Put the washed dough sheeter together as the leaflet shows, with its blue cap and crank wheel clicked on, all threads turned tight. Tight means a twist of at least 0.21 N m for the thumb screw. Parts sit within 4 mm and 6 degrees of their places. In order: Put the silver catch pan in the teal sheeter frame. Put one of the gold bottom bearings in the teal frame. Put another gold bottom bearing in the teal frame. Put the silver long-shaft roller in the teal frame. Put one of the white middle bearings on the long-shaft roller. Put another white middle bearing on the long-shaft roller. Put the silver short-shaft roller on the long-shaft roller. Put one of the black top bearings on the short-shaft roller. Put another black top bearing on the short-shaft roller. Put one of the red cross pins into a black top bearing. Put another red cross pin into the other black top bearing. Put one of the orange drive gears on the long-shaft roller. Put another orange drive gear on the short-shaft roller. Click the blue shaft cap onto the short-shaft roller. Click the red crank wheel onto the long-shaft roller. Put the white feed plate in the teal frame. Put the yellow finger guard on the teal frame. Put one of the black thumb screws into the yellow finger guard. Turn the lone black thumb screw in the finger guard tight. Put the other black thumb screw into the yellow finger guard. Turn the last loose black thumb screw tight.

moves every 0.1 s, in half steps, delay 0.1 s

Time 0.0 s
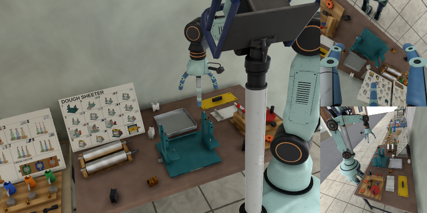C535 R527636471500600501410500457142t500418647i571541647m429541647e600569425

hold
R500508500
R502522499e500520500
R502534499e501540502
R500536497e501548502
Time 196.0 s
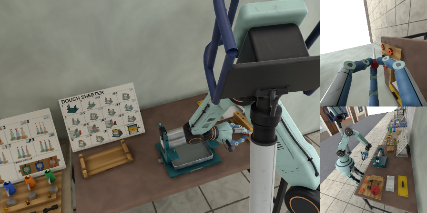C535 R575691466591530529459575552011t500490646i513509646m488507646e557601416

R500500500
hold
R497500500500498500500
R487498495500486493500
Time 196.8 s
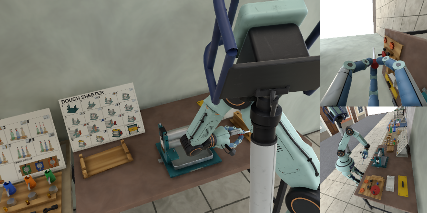C535 R569690464587521546458581542011t500490646i513509646m488507646e552601413

R459498488497466482500t499521487
R458498486498466484500t499521487i469484477
R458498486501466484500t499521487
R457500484501466484500t499520487
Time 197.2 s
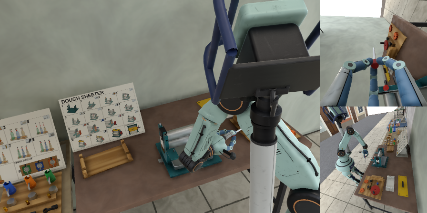C535 R560689462574511566460586531011t500490646i513509646m488507646e547602408

R453502482498466484500t499520487
R450502479500464486500t499520488
R449504477501464487500t499520488
R449506477501464487500t499520488
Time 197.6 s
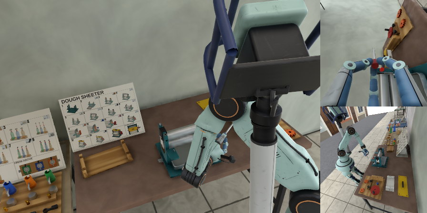C535 R549689458555503584464591521011t500490646i512509646m488508646e542604403

R448506476500464486500t499520488m529488479
R446508472498464487500t498520488
R446510470499464488500t498520488
R448510468500462490500t498520488
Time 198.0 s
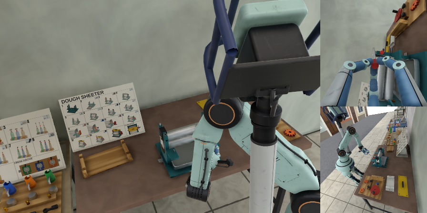C535 R537690453530499595469594511011t500490646i512509646m488508646e537606398

R447512467500462490500t498520488m530488479
R446514465500464490500t498521487i468482475m531487477
R444516464500464490500t498521487i469483476m531488478
R442520463499462491500t498523485i466482472m533486474
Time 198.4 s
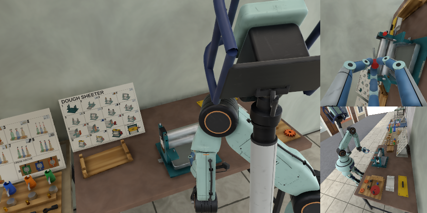C535 R524693446503498600474597503011t500490646i512509646m488508646e532608392

R441524466499464491500t498525483i464480468m536484471
R436528477499468491500t498528480i461478463m538482466
R437528491498474494500t498528480
R454522498499482496500t498528480
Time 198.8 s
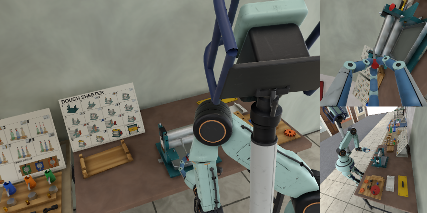C535 R510698438477499597481598497010t500490646i512509646m488508646e527612389

R476512500499490498500t498527480
R490506500t498525483i463480467m536484470
R498502501500498500500t498520488i468483475m531488478
Rt498519489i469483477m530488479
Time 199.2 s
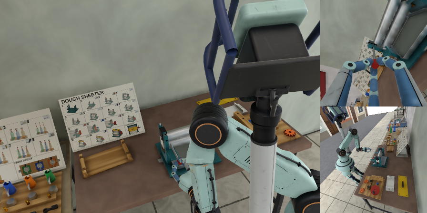C535 R503701438468500595483598494010t500491645i512509646m488508646e525615390

Rt498519489i469483476m530488478
Rt498519488
Rt498519488
Rt498519488
Rt498519488
Rt498519489m531488478
Rt498519489
R498498501t498519489
R490496507t498519489
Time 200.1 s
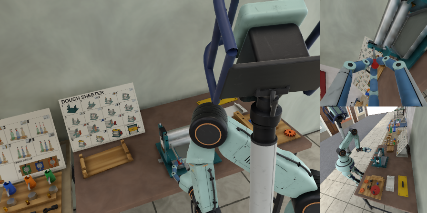C535 R503701438468500595484598494011t500490646i513509646m488508646e525615390

R482496513499502498500t498519489
R481496518t498519489i469484476
R485498520t498519489
R492500520498500501500t498519489
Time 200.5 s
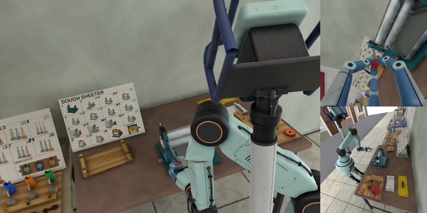C535 R500700441469501595484599494011t500490646i513509646m488508646e527614391

R494500519t498519489
R494498516t498519489
R495500513t498519489
R497500510t498519489
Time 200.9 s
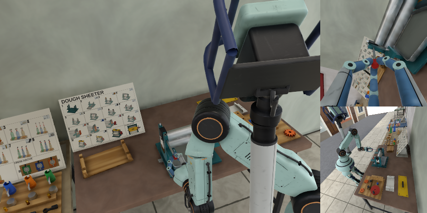C535 R498700445469501595484598494011t500490646i513509646m488508646e528613394

Rt498519489
Rt498519489
Rt498519489m531488477
R498500501t498519489
R494500516t498519489
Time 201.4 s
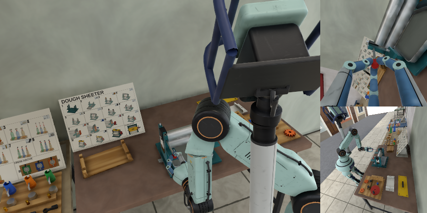C535 R498700446469501595484598494011t500490646i513509646m488508646e528614395

R489500533t498518489
R486500539t498518489
R486500539t498518489
R486500539t498518489
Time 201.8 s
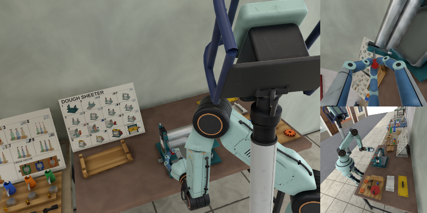C535 R496700452469501595484598494011t500490646i513509646m488508646e529614399

R486500539t498518489
R486498539t498518489
R488500538t498518489m532488477
R488500535t498518489
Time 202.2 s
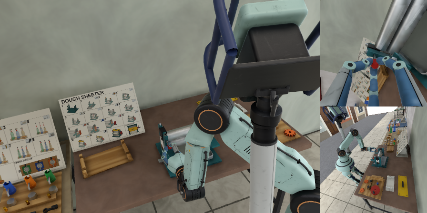C535 R492700462469501595484598494011t500490646i513509646m488508646e531615404

R489500533t498518489
R490500527t498518489
R492500520t498518489
Rt498518489
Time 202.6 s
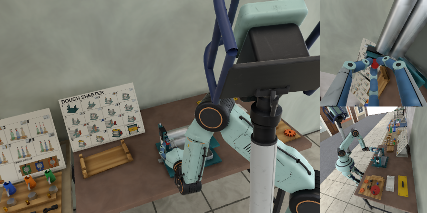C535 R490700469469501595484598494011t500490646i513509646m488508646e533615407

Rt498520489i467483474m533487475
Rt498522486i464481470m536485471
Rt498525483i462480465m538483466
Rt498521487i468483474m531484475
Rt499507497i487494494m512495494
R498500501t500499500i501500500m499501500
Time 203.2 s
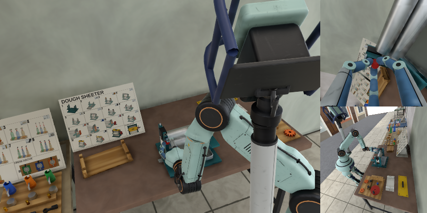C535 R490700469469501595484599494010t500490646i513509646m488508645e533615408

R497500500t500497500i503502500m498502500
R499502498t500495500i504502500m496503500
Rt500485500i510505500m489506500
R500500497t500484500m492504501
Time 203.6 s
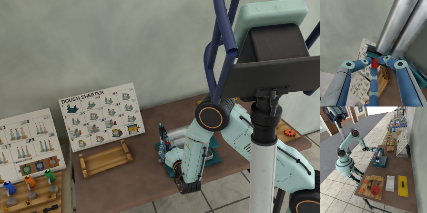C535 R490700469469501595484598494016t500487646i516510647m486509646e533615407

R502500496t500490501i504502500
R504500495t500498500
R503500493i499499500
R501500492
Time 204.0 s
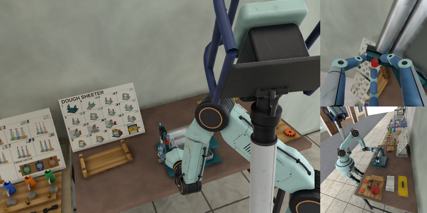C535 R491700468469501595484598494038t500472647i523514647m478513647e533615407

Rt500501500
hold
hold
R510498473t500488500i511506500m489506500
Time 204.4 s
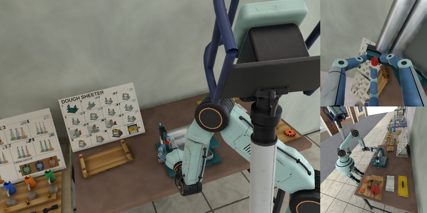C535 R491700467469501595484598494036t500474646i523513647m478513647e532615407

R520496449499502498500t500483500i515508500m485508500
R528488450500510493500t500486500i513507500
R536482464500522486500
R538484478498528480500
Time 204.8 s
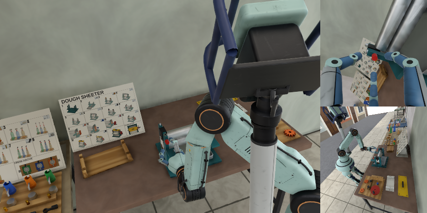C535 R495699459472502596486599494065t500459646i535520647m465520647e532613402

R536488489494530477500
R535494494491532477500
R536496496491532477500
R535498497490532480500
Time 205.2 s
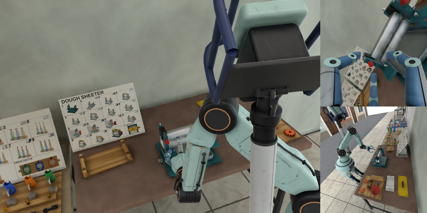C535 R503696455494509599500600491070t500457646i537521647m463521647e534608396

R535500497490532480500
R536500499488530479500
R536500499484530482500
R537500500483530483500
